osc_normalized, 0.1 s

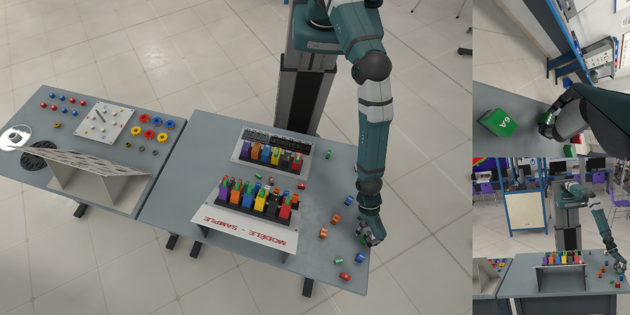R 724 190 20, 23 -26 -94, 75 66 0, 12, tips 15 29 125, 15 67 125, 6 44 67. Base. Camera 1026 -186 1044, -51 -10 -86, -11 99 -5

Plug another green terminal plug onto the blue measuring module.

[0.000, 0.000, 0.000, -0.002, 0.005, 0.001, 1.00, 0.000, 0.000, 0.000, 0.000, 0.000, 0.000, 0.000, 0.000, 0.000, 0.000, 0.000, 0.000]
